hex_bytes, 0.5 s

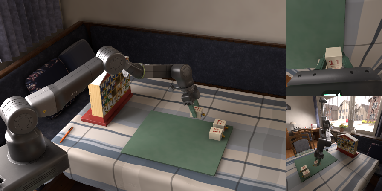R 211 1052 1558, 31 94 -13, 40 0 92, 45. Base. Camera 1134, -2 52 85, 100 5 0

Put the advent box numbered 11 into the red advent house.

BD06785048008008009FE800800800
